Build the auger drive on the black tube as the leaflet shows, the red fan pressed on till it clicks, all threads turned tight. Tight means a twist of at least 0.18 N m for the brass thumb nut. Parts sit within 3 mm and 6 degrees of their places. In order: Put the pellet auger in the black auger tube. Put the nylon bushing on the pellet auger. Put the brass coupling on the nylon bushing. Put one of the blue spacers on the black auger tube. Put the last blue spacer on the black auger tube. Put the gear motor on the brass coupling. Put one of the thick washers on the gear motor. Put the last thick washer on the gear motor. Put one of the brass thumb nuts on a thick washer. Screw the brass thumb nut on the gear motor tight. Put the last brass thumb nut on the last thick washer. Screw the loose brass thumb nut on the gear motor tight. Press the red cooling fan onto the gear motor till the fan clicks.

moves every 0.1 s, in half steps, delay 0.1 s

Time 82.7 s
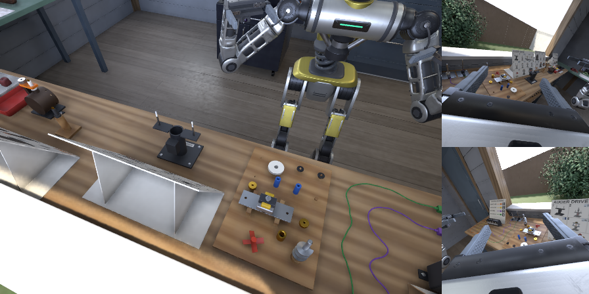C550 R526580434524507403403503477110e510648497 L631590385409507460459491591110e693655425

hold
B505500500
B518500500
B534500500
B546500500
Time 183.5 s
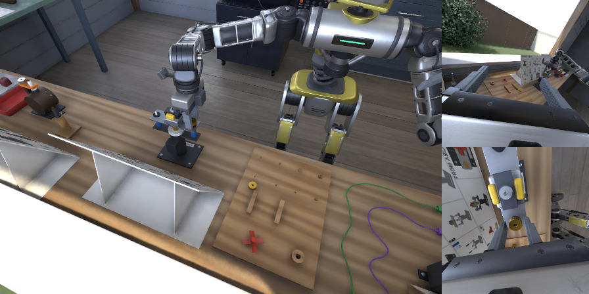C550 R478636389500600500524500597036e483604457 L622590357409507460459491591110e684655396

R500500500500390500500
R498500501500390500500
R498500501498392501500
R500500500498392501500
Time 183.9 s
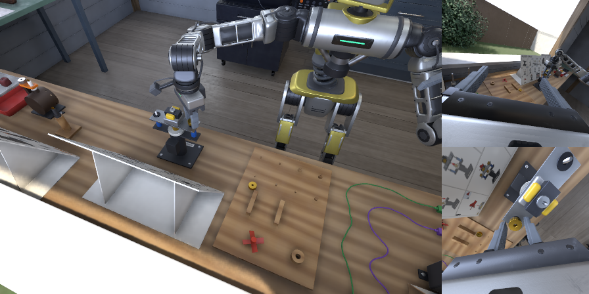C550 R478636389500600500445500583036e483604457 L622590356409507460459491591110e684655396

R502500499500392500500
R502500499500392500500
R500500500500392500500
R498500501500392500500e498490501
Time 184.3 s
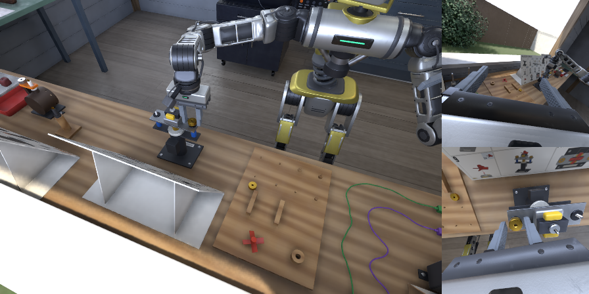C550 R478636389500600500401500516036e483603458 L622590356409507460459491591110e684655396

R500500500500390500500
R500500500500390500500
R500500500500392500500
R500500500500392500500
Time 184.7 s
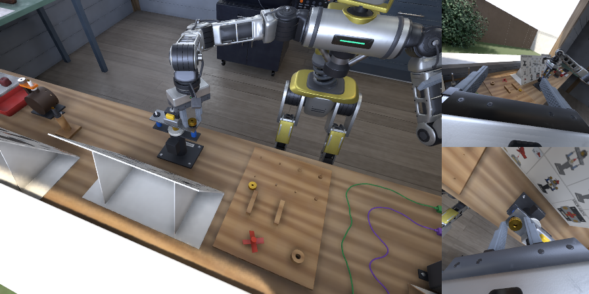C550 R478636389500600500422500438036e483602458 L622590357409507460459491591110e684655396

R500500500500392500500
R500500500500392500500
R500500500500392500500
R500500500500390500500
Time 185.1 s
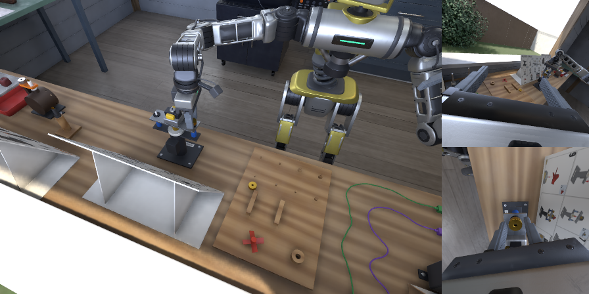C550 R478636389500600500493500400036e483602458 L622590357409507460459491591110e684655396

R500500500500390500500
R500500500500396500500
R500500500500416500500
R500500500500440500500
